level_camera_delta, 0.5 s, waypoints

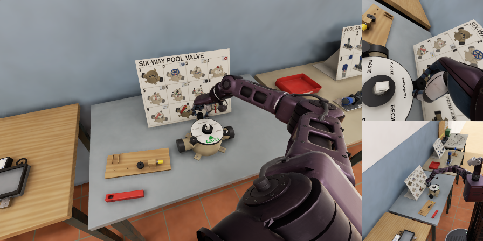R 80 541 513, 0 100 0, -92 0 39, 17, tips 13 18 104, 13 60 105, 5 37 62, -8 34 56, -18 33 50. Base. Camera 1463, 0 75 67, 100 0 0

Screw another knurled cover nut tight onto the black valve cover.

R499498501501528500501t499500500i500500500m500500500r500500500l501500499 B500500500
